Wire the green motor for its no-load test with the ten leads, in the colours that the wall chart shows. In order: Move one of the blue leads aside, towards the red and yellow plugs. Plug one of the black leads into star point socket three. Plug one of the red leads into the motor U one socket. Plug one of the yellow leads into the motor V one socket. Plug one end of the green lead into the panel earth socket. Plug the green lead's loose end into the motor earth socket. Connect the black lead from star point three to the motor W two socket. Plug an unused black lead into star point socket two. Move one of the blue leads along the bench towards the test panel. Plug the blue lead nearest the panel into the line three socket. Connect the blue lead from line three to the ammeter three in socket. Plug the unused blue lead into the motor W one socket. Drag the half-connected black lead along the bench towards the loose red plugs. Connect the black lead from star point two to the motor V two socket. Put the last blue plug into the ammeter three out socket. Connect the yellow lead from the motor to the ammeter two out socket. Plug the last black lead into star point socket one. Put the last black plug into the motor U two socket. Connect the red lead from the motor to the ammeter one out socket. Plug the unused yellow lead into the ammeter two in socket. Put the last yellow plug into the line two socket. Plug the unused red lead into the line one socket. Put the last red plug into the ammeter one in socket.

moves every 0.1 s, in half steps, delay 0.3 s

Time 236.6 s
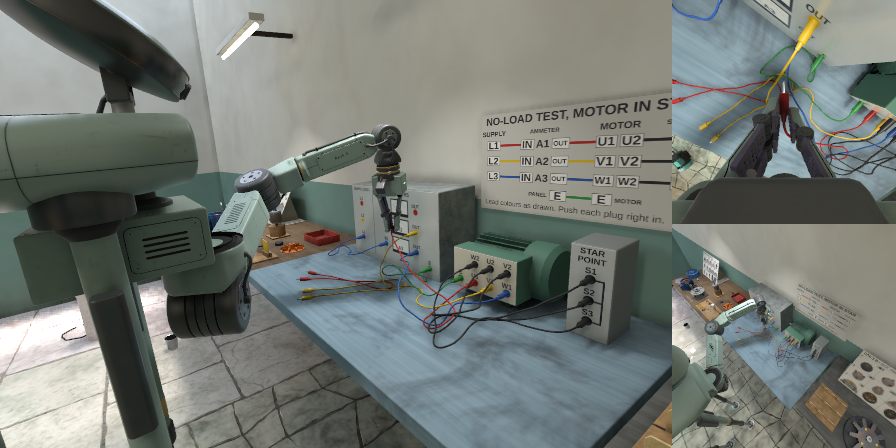C513 R531558497505599509587500452011e443525471

R513468530502544500500
R521490528502532500500
R528510528502520500500
R526520522
R517518512502502500500
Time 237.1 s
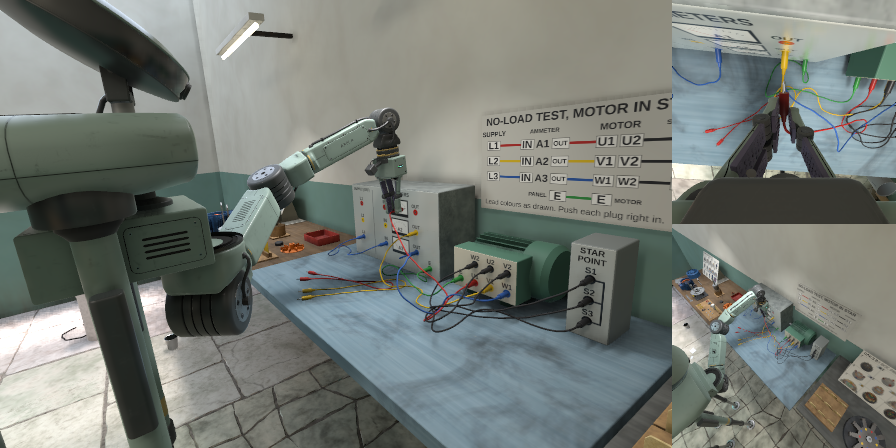C513 R534548506509599506557500418011e452523469

R510512506
hold
hold
hold
hold
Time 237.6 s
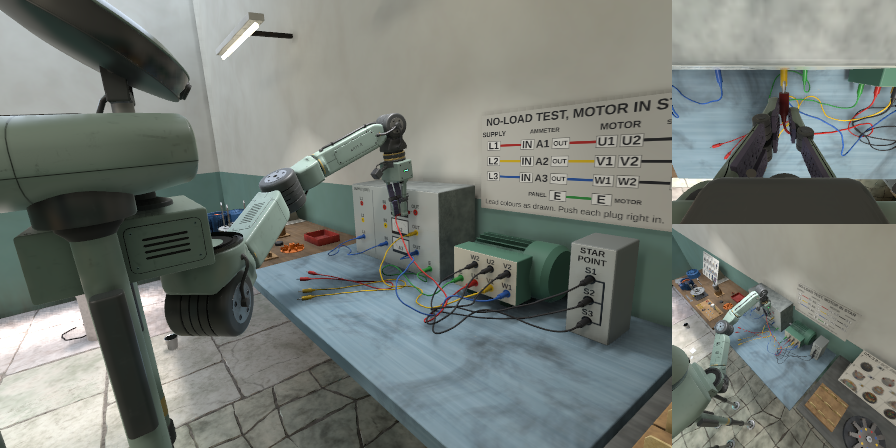C513 R539552510510599506552500415011e459526468

R503504503
R507506504500498500500
R510506506
R510502506
R510500508
R512500507
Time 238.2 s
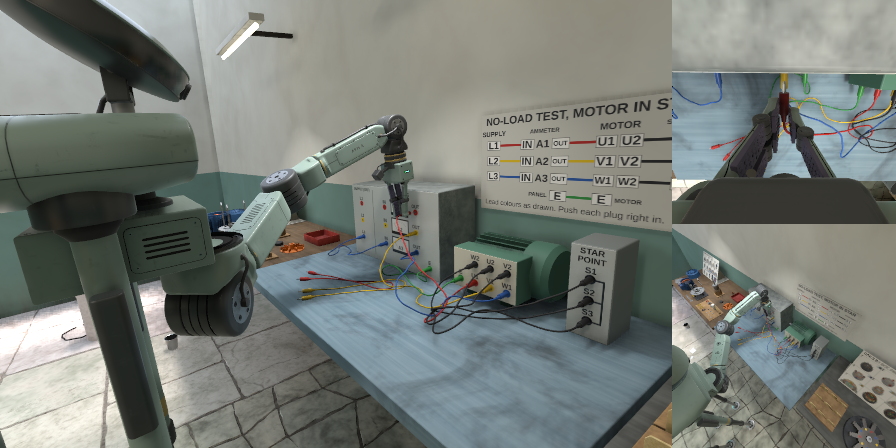C513 R540553511510599506553500415011e460526468

R516500508
R517500512
R519500512
R517500510
R515500509
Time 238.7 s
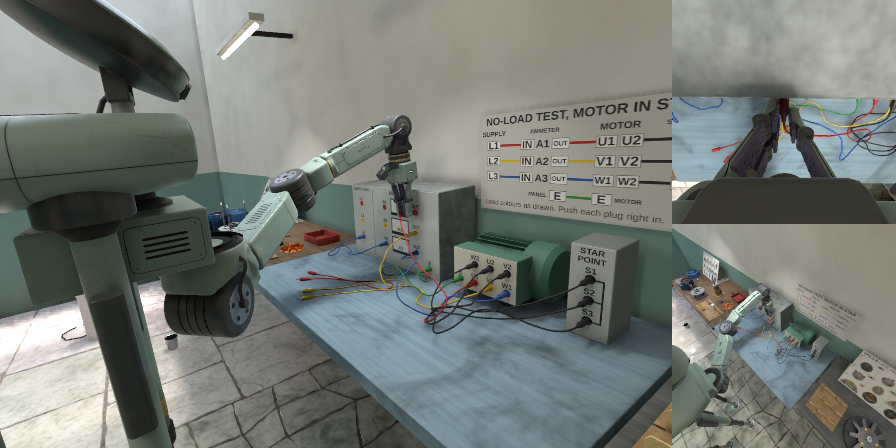C513 R544553513509599506553500415011e466526467

hold
hold
R502500501
R498500499
R495500497
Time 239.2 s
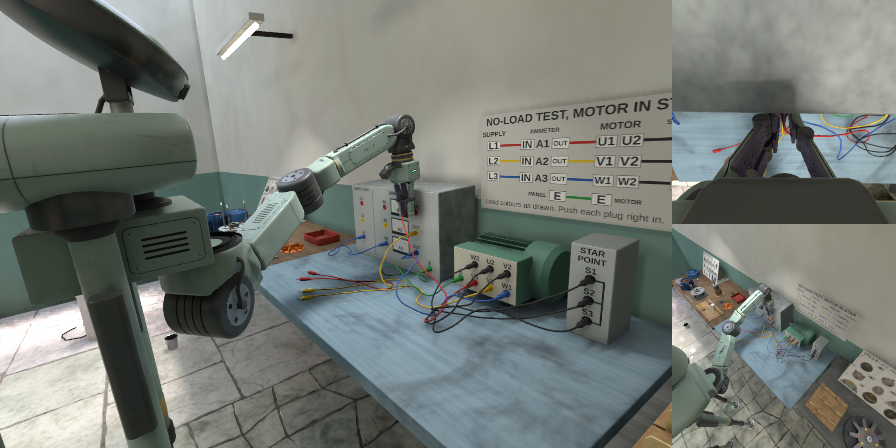C513 R545553514508600505553500415011e471527465

hold
hold
R498498499498500500515
hold
hold
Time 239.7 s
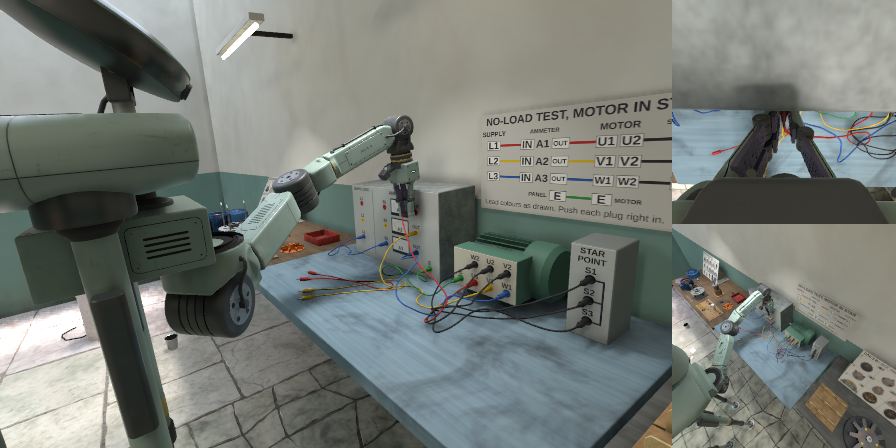C513 R545553514510599507553500415011e467527466

hold
R498498499
R488482493e487484497
R478466485500502500500
R463458474500514500500
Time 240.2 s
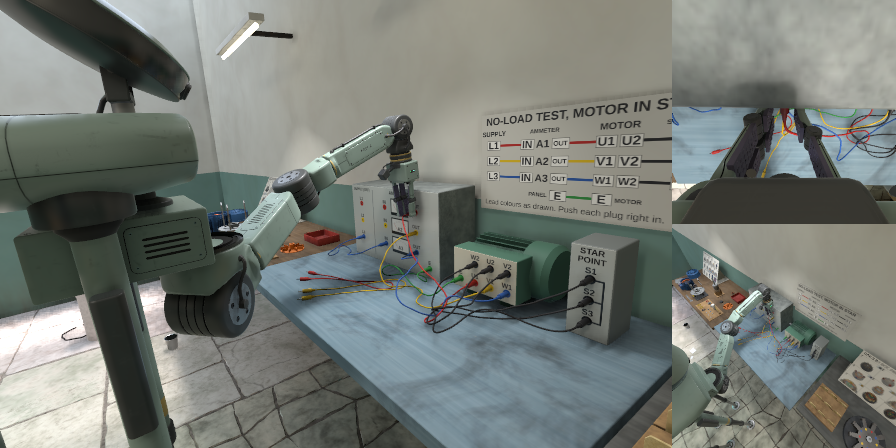C513 R545553514510599506553500415026e468527466

R455464468500528500500
R456484470500542500500
R462506470500552500500
R464520472498558500500e445518518
R464520472498560499500e450518516
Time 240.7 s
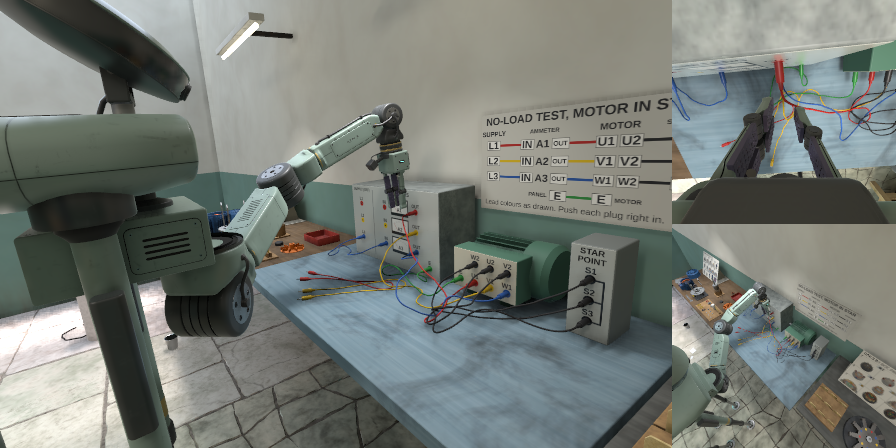C513 R536545508511599505540501408026e458522467

R464520470498560499500e452522514
R466520469498560500500e460524512
R466520471498560500500e466524511
R466518471498558500500e464512505
R464518472498558500500e459502500
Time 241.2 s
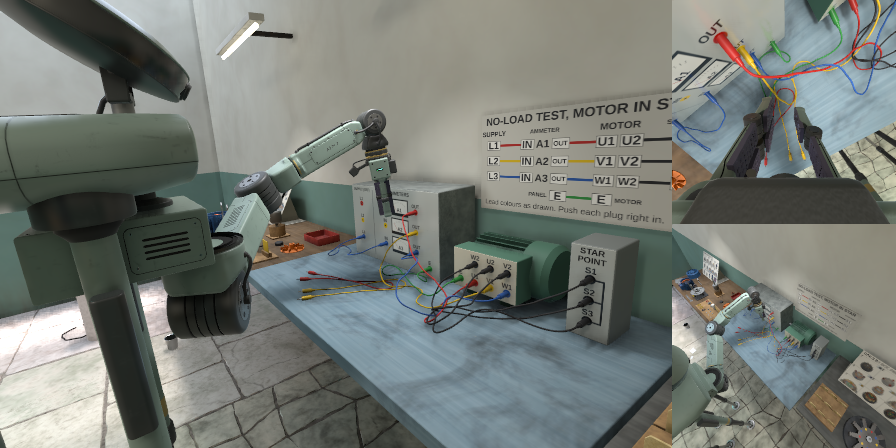C513 R526549500513599499487501401026e443527472

R466518469498560500500e461502499
R466518471498560500500e462500497
R466520471498560500500e464502496
R466518471498558500500e468498495
R466518471498558500500e470496495
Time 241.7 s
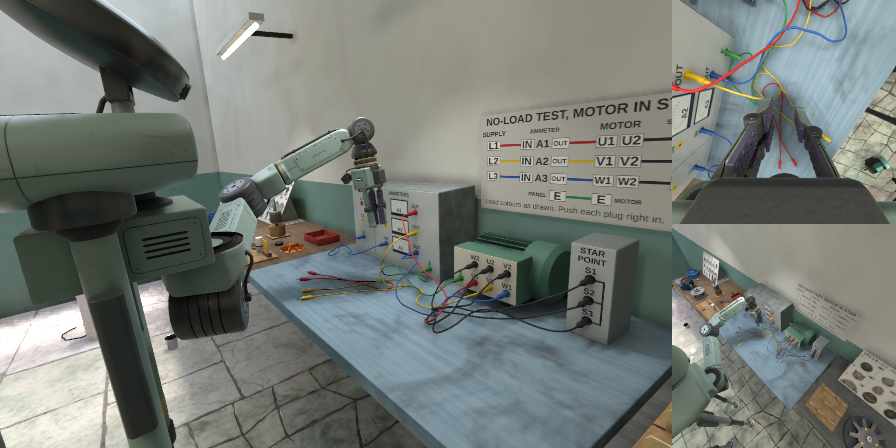C513 R518554493511599493441500419026e432530473

R466516471498560499500e470502497
R466516471498558499500e469496493
R466518471498558500500e474498494
R466518469500558500500e477508497
R466520469498560500500e474500494
